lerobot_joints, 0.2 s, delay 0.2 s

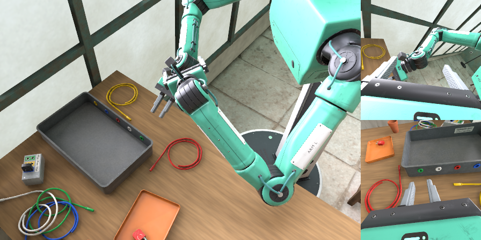R joints 49 33 -78 110 14 -47 -132, 596 4 103, 65 52 -55, 65 -76 5, 28. L joints 40 26 -26 113 -82 79 -14, 509 33 342, -10 -92 -38, -94 -4 34, 110. Torso joints 745. Base. Camera 703 832 1145, -14 -59 -79, -98 22 1
{"right_j1.pos": 49.2, "right_j2.pos": 33.2, "right_j3.pos": -78.5, "right_j4.pos": 109.9, "right_j5.pos": 13.7, "right_j6.pos": -46.5, "right_j7.pos": -132.3, "right_grip.pos": 26, "left_j1.pos": 39.8, "left_j2.pos": 26.0, "left_j3.pos": -26.0, "left_j4.pos": 113.3, "left_j5.pos": -82.1, "left_j6.pos": 79.3, "left_j7.pos": -14.4, "left_grip.pos": 100, "t1.pos": 744.8, "forward.pos": 0.0, "left.pos": 0.0, "turn_left.pos": 0.0}

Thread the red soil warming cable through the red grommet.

{"right_j1.pos": 55.9, "right_j2.pos": 16.9, "right_j3.pos": -85.5, "right_j4.pos": 94.7, "right_j5.pos": 30.3, "right_j6.pos": -52.0, "right_j7.pos": -139.4, "right_grip.pos": 26, "left_j1.pos": 39.7, "left_j2.pos": 26.0, "left_j3.pos": -26.0, "left_j4.pos": 113.4, "left_j5.pos": -82.1, "left_j6.pos": 79.3, "left_j7.pos": -14.4, "left_grip.pos": 100, "t1.pos": 744.8, "forward.pos": 0.0, "left.pos": 0.0, "turn_left.pos": 0.0}
